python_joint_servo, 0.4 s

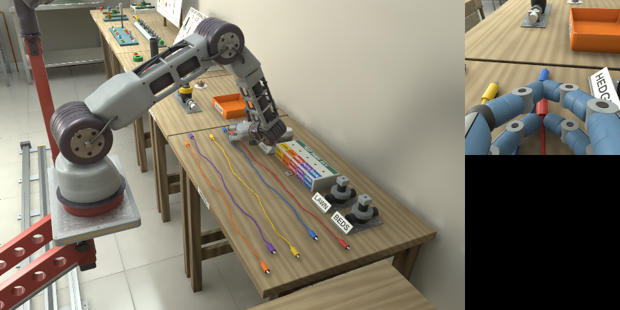R joints -8 60 94 79 68 -63, 813 308 889, -12 90 -41, 99 13 1, 0, tips 18 -3 145, 18 5 146, -18 8 147, -18 -9 147. Torso joints 455. Base. Camera 240 -952 1602, 35 78 -51, 92 -40 2
arm.servo_j([-0.138, 1.046, 1.642, 1.385, 1.189, -1.095])
arm.gripper.move(0.000)
arm.move_thumb(0.018, -0.003, 0.145)
arm.move_index(0.018, 0.005, 0.146)
arm.move_middle(-0.018, 0.008, 0.147)
arm.move_ring(-0.018, -0.009, 0.147)
torso.move(0.455)
base.move(0.000, 0.000, 0.000)

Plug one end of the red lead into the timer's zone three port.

arm.servo_j([-0.136, 0.804, 1.676, 1.157, 1.059, -0.799])
arm.move_thumb(0.018, 0.030, 0.120)
arm.move_index(0.018, -0.041, 0.104)
arm.move_middle(-0.018, -0.040, 0.105)
arm.move_ring(-0.018, 0.040, 0.105)
